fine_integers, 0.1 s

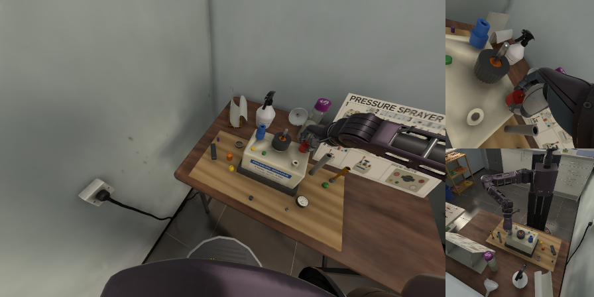R 483 -238 189, -1 0 -100, 99 12 -1, 25, tips 12 20 104, 20 57 105, 5 58 105, -8 33 50, -17 33 45. Base. Camera 124 6 613, 59 8 -80, 12 -99 0
48306,-23829,18908,-20789,-23510,100,2473,1221,2047,10424,2000,5727,10544,540,5832,10513,-784,3346,5027,-1738,3349,4517,0,0,0

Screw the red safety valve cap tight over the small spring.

48465,-23829,18862,-25887,-17783,-29,1002,1465,3807,9933,1876,4856,10339,503,4927,10215,-788,3349,4916,-1714,3407,4407,-4,-3,-2
